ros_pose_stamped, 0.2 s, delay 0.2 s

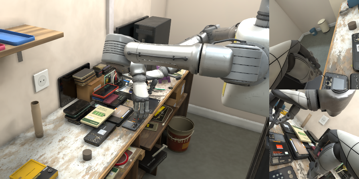R 529 -111 87, 29 30 -91, 64 64 42, 12, tips 16 31 122, 18 71 124, 7 47 80, -11 44 71. L 467 81 80, -5 12 -99, 62 -77 -12, 0, tips 17 -43 133, 26 -59 136, 6 -60 135, -11 -72 132. Camera 80 967 710, 37 -81 -46, -90 -44 5
right_pose: {position: {x: 0.5289, y: -0.1112, z: 0.0873}, orientation: {x: 0.375, y: 0.901, z: 0.201, w: 0.080}}
right_gripper: {position: 0.0119}
right_thumb: {thumb_x: 0.0164, thumb_y: 0.0308, thumb_z: 0.1223}
right_index: {index_x: 0.0182, index_y: 0.0709, index_z: 0.1237}
right_middle: {middle_x: 0.0070, middle_y: 0.0469, middle_z: 0.0800}
right_ring: {ring_x: -0.0110, ring_y: 0.0438, ring_z: 0.0711}
left_pose: {position: {x: 0.4666, y: 0.0812, z: 0.0798}, orientation: {x: -0.941, y: -0.331, z: 0.003, w: 0.065}}
left_gripper: {position: 0.0002}
left_thumb: {thumb_x: 0.0174, thumb_y: -0.0432, thumb_z: 0.1333}
left_index: {index_x: 0.0263, index_y: -0.0591, index_z: 0.1357}
left_middle: {middle_x: 0.0065, middle_y: -0.0600, middle_z: 0.1355}
left_ring: {ring_x: -0.0112, ring_y: -0.0724, ring_z: 0.1316}

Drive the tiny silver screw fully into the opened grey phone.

right_pose: {position: {x: 0.5290, y: -0.1112, z: 0.0874}, orientation: {x: 0.375, y: 0.901, z: 0.201, w: 0.080}}
right_gripper: {position: 0.0117}
right_thumb: {thumb_x: 0.0167, thumb_y: 0.0307, thumb_z: 0.1223}
right_index: {index_x: 0.0183, index_y: 0.0701, index_z: 0.1237}
right_middle: {middle_x: 0.0070, middle_y: 0.0472, middle_z: 0.0798}
right_ring: {ring_x: -0.0103, ring_y: 0.0439, ring_z: 0.0707}
left_pose: {position: {x: 0.4643, y: 0.0805, z: 0.0791}, orientation: {x: -0.992, y: -0.111, z: -0.012, w: 0.062}}
left_gripper: {position: 0.0000}
left_thumb: {thumb_x: 0.0200, thumb_y: -0.0557, thumb_z: 0.1288}
left_index: {index_x: 0.0233, index_y: -0.0479, index_z: 0.1313}
left_middle: {middle_x: 0.0065, middle_y: -0.0573, middle_z: 0.1341}
left_ring: {ring_x: -0.0112, ring_y: -0.0721, ring_z: 0.1314}
